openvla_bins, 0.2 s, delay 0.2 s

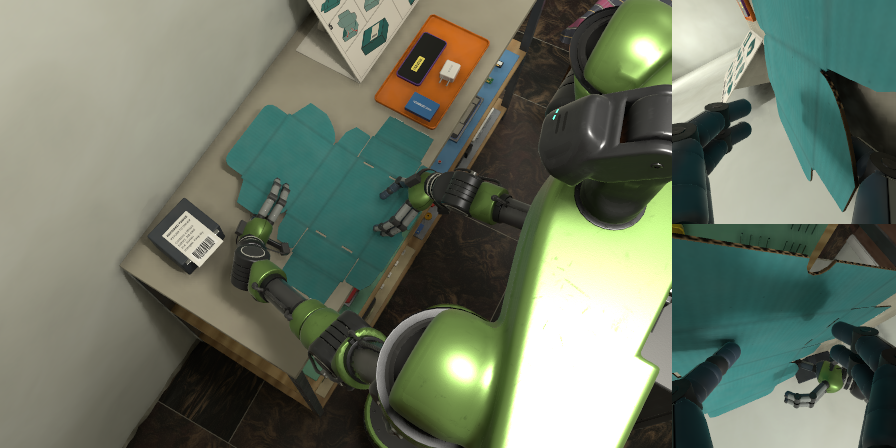R 108 -28 1606, -70 39 60, -10 78 -62, 83, tips 0 -49 145, 12 51 147, -12 51 147. L -142 -69 1610, 29 -81 51, -49 33 80, 60, tips 0 40 146, 12 -38 147, -12 -38 147. Base. Camera 2325, -5 -36 -93

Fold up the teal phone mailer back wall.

128 128 128 128 128 128 178 128 127 128 128 128 128 128 128 128 128 128 128 128 128 128 120 128 128 128 128 128 128 128 128 128 128 128 128
